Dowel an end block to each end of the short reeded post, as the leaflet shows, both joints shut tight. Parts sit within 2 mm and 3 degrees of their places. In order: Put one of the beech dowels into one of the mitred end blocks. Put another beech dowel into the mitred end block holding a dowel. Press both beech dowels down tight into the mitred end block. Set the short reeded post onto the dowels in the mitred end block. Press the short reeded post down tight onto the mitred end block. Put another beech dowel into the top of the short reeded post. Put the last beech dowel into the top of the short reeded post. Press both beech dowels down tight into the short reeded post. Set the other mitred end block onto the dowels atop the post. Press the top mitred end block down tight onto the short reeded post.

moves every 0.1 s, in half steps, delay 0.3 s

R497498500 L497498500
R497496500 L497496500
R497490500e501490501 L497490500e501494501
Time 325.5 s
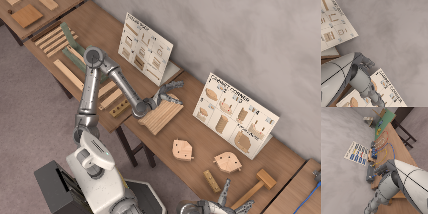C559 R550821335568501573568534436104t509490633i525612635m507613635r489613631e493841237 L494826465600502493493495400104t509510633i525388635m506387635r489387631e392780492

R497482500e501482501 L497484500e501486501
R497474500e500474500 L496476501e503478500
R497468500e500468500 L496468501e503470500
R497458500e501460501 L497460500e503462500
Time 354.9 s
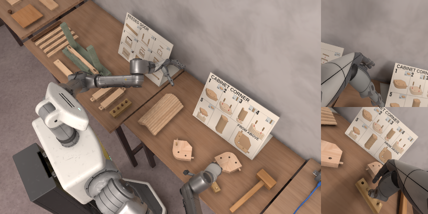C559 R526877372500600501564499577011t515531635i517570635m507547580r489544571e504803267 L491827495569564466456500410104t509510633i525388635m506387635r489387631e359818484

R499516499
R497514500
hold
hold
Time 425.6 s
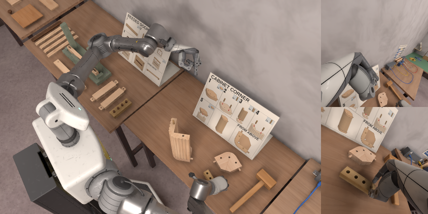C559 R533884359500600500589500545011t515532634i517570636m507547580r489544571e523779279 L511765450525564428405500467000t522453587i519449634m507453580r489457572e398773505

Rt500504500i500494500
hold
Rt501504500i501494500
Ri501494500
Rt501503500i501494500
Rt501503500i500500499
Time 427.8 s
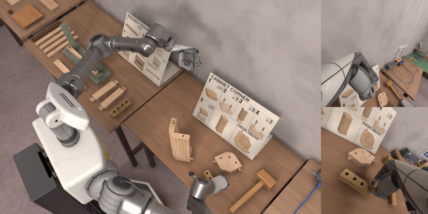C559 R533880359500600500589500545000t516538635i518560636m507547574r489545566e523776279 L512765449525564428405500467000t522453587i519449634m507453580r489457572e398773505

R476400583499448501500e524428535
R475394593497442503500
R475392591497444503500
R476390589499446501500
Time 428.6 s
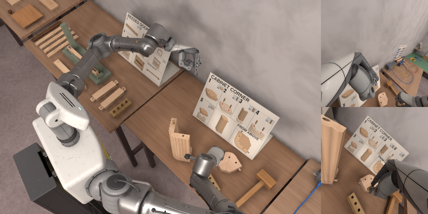C559 R527846383500600498556502583000t516538635i518560636m507547574r489545566e530749288 L512765450525564428405500467000t522453587i519449634m507453580r489457572e398773505

R448392567497446503500e473360589
R417404541499444501500
R391422516497444500500
R377438496497446500500
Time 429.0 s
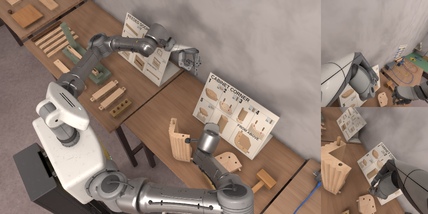C559 R522823400500600496521504598000t516538635i518560636m507547574r489545566e530726302 L512765450525564428405500467000t522453587i519449634m507453580r489457572e398773505

R397466490499458501500
R438502492497476503500
R476530496
R494536497
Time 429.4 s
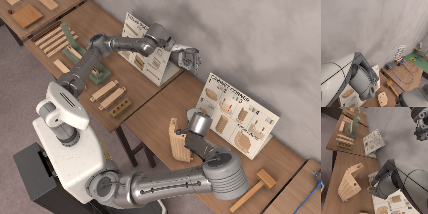C559 R503806405502600495481505598000t516538635i518560636m507547574r489545566e522702314 L511765450525564427405500468000t522453587i519449634m507453580r489457572e398773505

R499526496
R499512496
hold
hold
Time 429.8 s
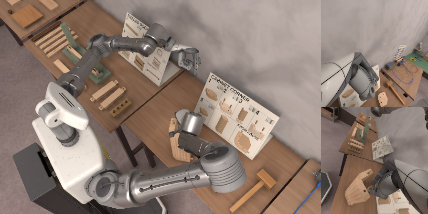C559 R495809405502600494471506596000t516538635i518560636m507547574r489545566e523703318 L511766450525564428405500467000t522453587i519449634m507453580r489457572e398773505

hold
R499510499508500500500
R497520497516500501500
R500522494513500501500
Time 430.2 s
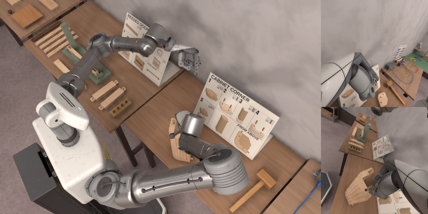C559 R495811404502600494471506596000t516538635i518560636m507547574r489545566e524705317 L511765450525564428405500467000t522453587i519449634m507453580r489457572e398773505

R500516494
R497510497
R496506501
R497504500501500499500
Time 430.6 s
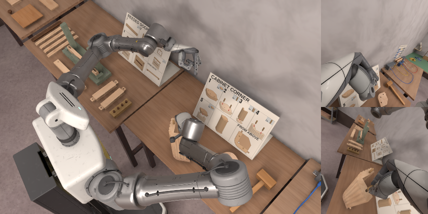C559 R495814405501600501471499596000t516538635i518560636m507547574r489545566e528716311 L512765450525564428405500467000t522453587i519449634m507453580r489457572e398773505

R499504499
hold
hold
hold
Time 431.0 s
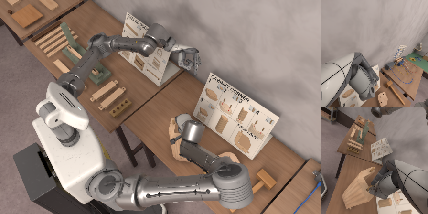C559 R494816405501600502471499596000t516538635i518560636m507547574r489545566e529719311 L511765450525564428405500467000t522453587i519449634m507453580r489457572e398773505

hold
R496502499
hold
R499502499
R499502499
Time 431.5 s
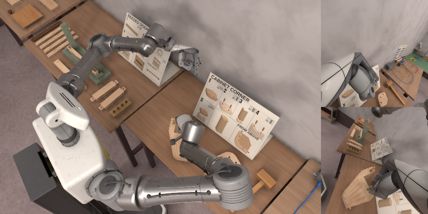C559 R495816404502600502471498596000t516538635i518560636m507547574r489545566e529720310 L511765450525564428405500467000t522453587i519449634m507453580r489457572e398773505

hold
hold
Rt501504499i500497499
Rt500501500i500499500
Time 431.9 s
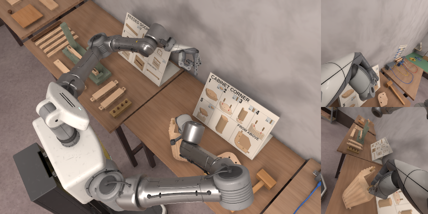C559 R495817404502600502471498596000t516537635i518559636m507547574r489545566e530720310 L511765450525564428405500467000t522453587i519449634m507453580r489457572e398773505

Rt500499500i500501500
hold
R499500499t500499500i500501500
Rt500499500i500501500
Rt500497500i500503500
Rt499495500i499507500m500500502r500500502
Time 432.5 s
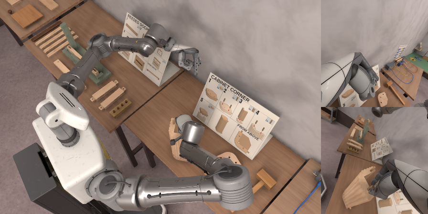C559 R494817405501600502471498596002t516536635i518561636m507547574r489545566e530720310 L511765450525564428405500467000t522453587i519449634m507453580r489457572e398773505

Rt500497499i499506499r500499503
Rt500500499m500500502r500499504
Rt500502500m500500502r500499503
Rm500500502r500500502
Rm500500502 L494504494504502499500
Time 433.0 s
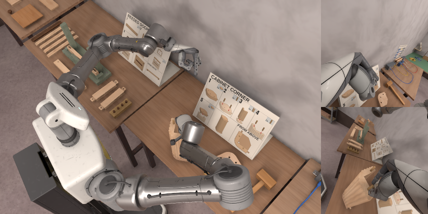C559 R495817405502600502471498596009t515532635i517566636m507547576r489544567e530721310 L511765450525564428405500467000t522453587i519449634m507453580r489457572e398773505

Rm500500502r500500501 L477528475520520491500
Rm500500502 L459556453537538483500
R497494497 L449580444544546479500
R497486497 L449596444544546479500
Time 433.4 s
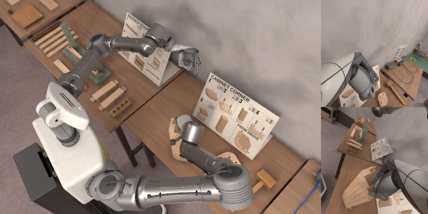C559 R495817405501600502471498596008t516533635i517567635m507547578r489544570e530721310 L511766449525565428405501468000t522453587i519449634m507453580r489457572e398773505

R499474499 L450608445542546480500
R499460499503502503500 L453612445540546480500
R500450494520508508500 L450606445540544480500
R501452487537512514500 L449590444542544480500
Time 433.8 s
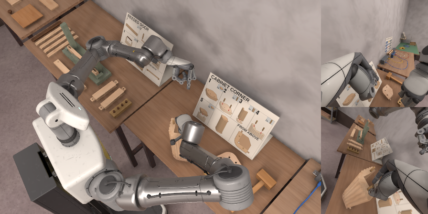C559 R495816404502600502471498596008t516534635i517567635m507547580r489543571e529719310 L502782440516581443402519499000t522453587i519449634m507453580r489457572e394779505

R507482482534512511500 L449546438545546480500
R507514484520508506500 L452508438544546482500
R503520497 L463506458533536487500
R499510504 L476522479518522493500
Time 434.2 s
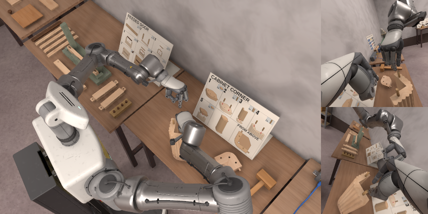C559 R494807405497599515476485596008t516534635i517567635m507547580r489543571e529723298 L492804430514593465411528537000t522453587i519449634m507453580r489457572e390787503

R496502504 L486520494
hold
hold
L500496497500500500500
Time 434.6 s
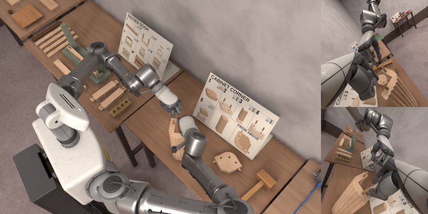C559 R496809403495597523480476595008t516534635i517567635m507547580r489543571e529734290 L485808422518597484427524564000t522453587i519449634m507453580r489457572e393785503

L499498499
hold
Rt500503500i499505501m500500501
Rt502514498i499524501m499502518r500499507
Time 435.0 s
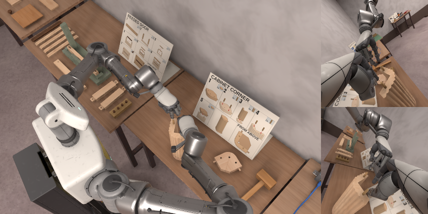C559 R495809403495597523480476595008t516534635i517567635m507547580r489543571e529735290 L484809422518597484428524565000t522453587i519449634m507453580r489457572e392785503

Rt508543487i502557492m497529548r498509536 L499498499
Rt512561473i506571478m496585548r494553558
Rt512556468i511558473m495614510r492601535
Rt508533476i507536477m501584487r494600501 Lm499499501
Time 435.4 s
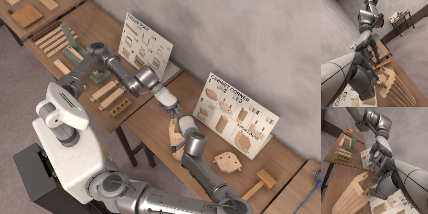C559 R495809403495597523480476595007t516537634i516574636m507547584r489543572e529735290 L484809422518597484428524565000t522453587i519449634m507453580r489457572e392785503

Rt503512489i508527480r498560479 Lm499499502
Ri503513491m503505496 Lm499497504
Rt499493503i498493505m502485507r500494504
Rt496477499i495461515m502428511r502454519 Lm499496505
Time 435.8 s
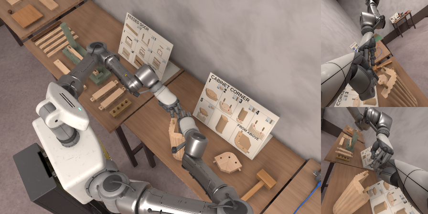C559 R496811402495597522481477595024t529601605i522630625m501652623r482633624e529735290 L484808422519597484427525564000t522453587i519449634m508455577r490457572e391785503

Rt494458490i496432511m504399476r506406500 Lm499497503
Rt494454484i499434504m503418455r507406460 Lm499498503
Ri501457498m503462450r505442443 Lm500500499
Ri501482497r502484459 Lm500501499
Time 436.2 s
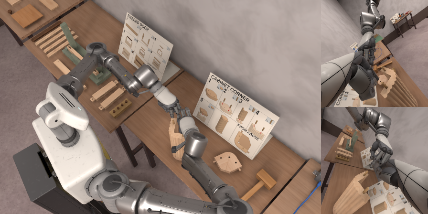C559 R496810403495597523480477595013t529596605i520620631m503631631r482637620e529735290 L484809422519597483427526564000t522453587i519449634m507453580r489457572e391786503

Rt500495495m501498492
Rt500497497i500495498m500500498r500500496
R497506500 L497506500
R497518500501498501500 L496518501
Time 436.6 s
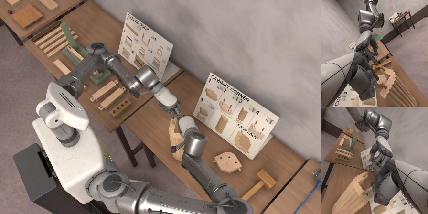C559 R495809403495597523480476595000t523551589i519557636m507547582r489544575e529735290 L484809422518597484428524565000t522453587i519449634m506452581r489457572e392786503

R497524500t500499500i500499500 L496524501
R497520500 L497520500
R497514500 L499514499
R499512499 L499512499
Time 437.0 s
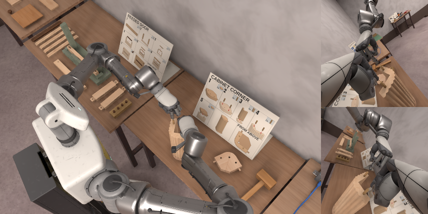C559 R495811403495597524479476595000t523548586i519552634m507547580r489544571e530737290 L484811422518597484428524565000t522453587i519449634m506453580r489457572e392786502

R499514499 L497514500
R497516500i500499500 L497518500
R497518500 L497522500
R499522499 L499524499
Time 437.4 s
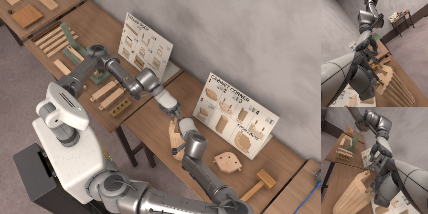C559 R495815404494597524479475595000t523548587i519552635m507547580r489544571e530741290 L484814422518597484428524565000t522453587i519449634m506453580r489457572e391789502

R501526499i500501500 L500528500
R501530499 L500532500
R501532499 L497536500i500498501
R501534499 L499538501
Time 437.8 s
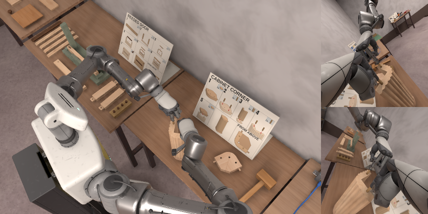C559 R495816404494597524479475594000t522548587i519550634m507547580r489544571e530743291 L484816422519597484428525565000t522453587i519449634m506453580r489457572e390790501

R501536499 L500540500
R501538496 L500542500
R501536496
R503534497
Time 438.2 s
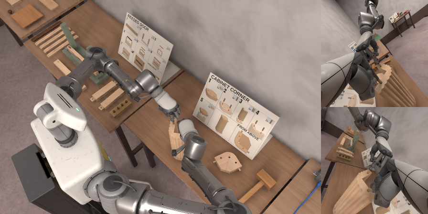C559 R495818404494597525478475594000t522547587i519549633m507547580r489544571e531745291 L483817422520597484428526565000t522453587i519449634m506453580r489457572e389791501

Ri499503501 L500538500
Li499498501
Ri499504501
R501536496 L500540500
R501538496 L500540500i499496501
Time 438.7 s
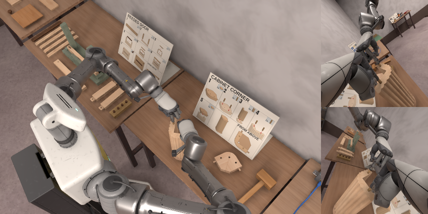C559 R495818404495597525478474594000t522547587i519549633m507547580r489544571e531746291 L484818422520596483428526565000t522453587i519449634m506453580r489457572e389792501

R503538497 Li499497501
R503538497 L500540500
R503532497 L500534500
R503520497 L500524500i499495502
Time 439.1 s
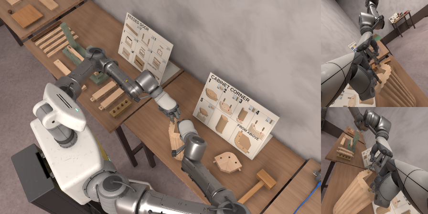C559 R495819404495597525478474594000t522547587i519549634m507547580r489544571e531746291 L483818422520596483428526565000t522453587i519449634m506453580r489457572e389792501

R503506497 L501510499
R500490497i499504501e500482500 L501496499i499497501
R500472492i499504501e496464496 L494478503
R500452480i499505501e490446479 L483454509i500499500
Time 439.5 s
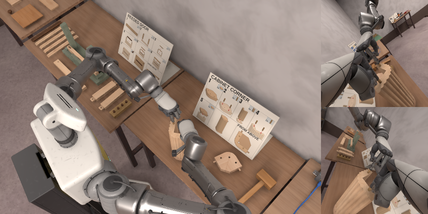C559 R495819404494597524479475594000t522547587i519550634m507547580r489544571e531745291 L483818422520597483428526565000t522453587i518448635m506453580r489457572e389792501

R503440460i500502501e479432462 L466438520i500503499
R507436439i500501500e465422442 L448436535
R507452442i500502501e465434448 L453452535
R503476469i500501500e482464473 L475478520i500501500
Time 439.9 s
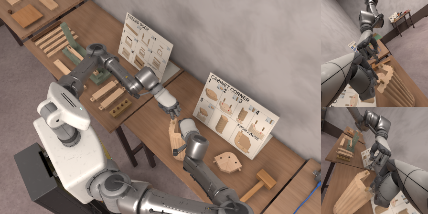C559 R496812401494597524479475595000t522547587i519550634m507547580r489544571e529739289 L482812424518597484428524565000t522452587i518446635m506453580r489457572e389788503

Re497488500
hold
hold
hold
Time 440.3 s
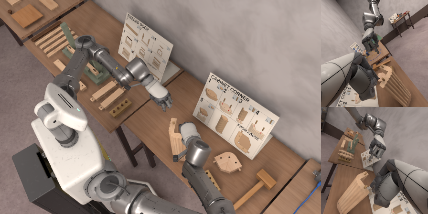C559 R497804392494597524479475595000t522547587i519552634m507547580r489544571e523727278 L475804429519597484428524565000t522452587i518448635m506453580r489457572e380777507

hold
R494500494 L493498496
R496502496
hold
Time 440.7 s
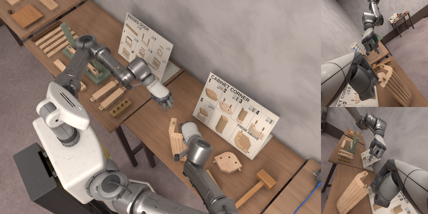C559 R498804393494597524479475595000t522547587i519552634m507547580r489544571e523726279 L475804429518597484428524565000t522452587i519449634m506453580r489457572e380777507

hold
hold
Ri500498500
Rt499500511i498513503m500501505r500500501
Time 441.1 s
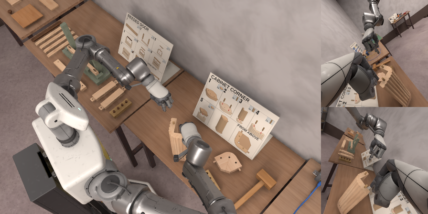C559 R497804392494597524479475595000t522547587i519552634m507547580r489544571e523727278 L475804429518597484428524565000t522452587i519449634m506453580r489457572e380777507

Rt495487534i498543503m499514524r500501514
Rt489458545i501571492m498550541r498526542
Rt486427526i504575476m499580530r496575545
Rt488427497i504549476m501579507r498589525
Rt494452484i505520486r502569498
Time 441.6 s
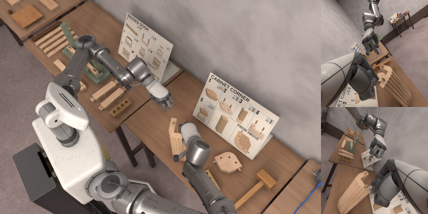C559 R497804392494597524479475595000t521547600i517566638m506549588r489543575e523727278 L475804429518597484428524565000t522452587i519449634m506453580r489457572e380777507

Rt498479487i504507493m501521491
Rr502514491
Ri502503497
Rt500498498
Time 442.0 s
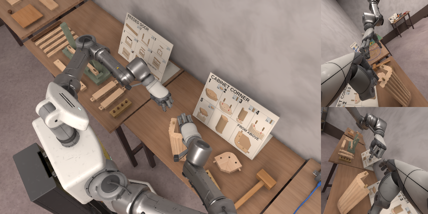C559 R497804392494597524479475595104t507475626i521639615m506636616r487629617e523727278 L475804429518597484428524565000t522452587i519449634m506453580r489457572e380777507

Rt500499498r500502499
R504506499501504501500t500500499i500499502m500499502r500499502
R531534497503520514500t500503501i500495505m500495505r500495505
R562566491507536527500t501507505i500492508m500492508r500492508
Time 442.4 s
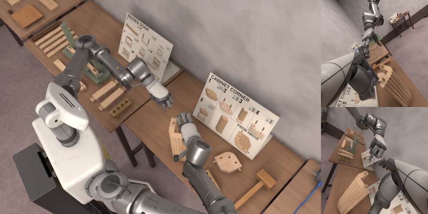C559 R497804392494597524479475595104t506461616i525642612m506642612r488642608e523727278 L475804429518597484428524565000t522452587i519449634m506453580r489457572e380777507

R582586489510546535500t501508508i500489509m500489509r500490510
R588592486511548537500t501511509i500489509m500489509r500489510
R586594487510550538500t500508507i500497502m500498501r500494505
R585594489511550537500t499512506i500493503m500497501r500495504
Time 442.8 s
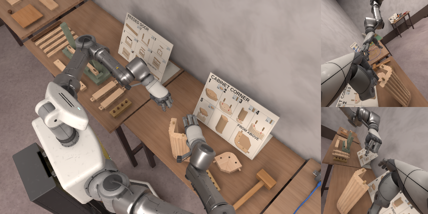C559 R503811392488596527494472596104t506464617i525638616m506638617r489639613e523737274 L475804429518597484428524565000t522452587i519449634m506453580r489457572e380777507

R583594490511552537500t500497499i500499501m500499501
R585594489511552537500t500499499i500497503m500497504r500497502
R583594487511552537500t500498498m500497503
R583596487511552537500t500502500m500497502r500499500
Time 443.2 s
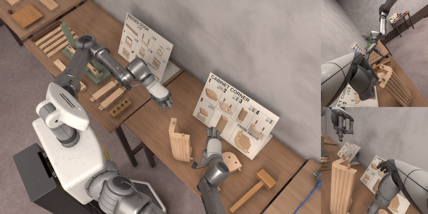C559 R521829390474588540534470589104t507476627i525629623m506631623r489629622e519765265 L475804429518597484428524565000t522452587i519449634m506453580r489457572e380777507

R582594489509552537500t499510504i500493503m500495501
R578592493509550534500t500501500i500499501m500499501
R557586497507538527500t500499499i500501500
R530576504504524516500
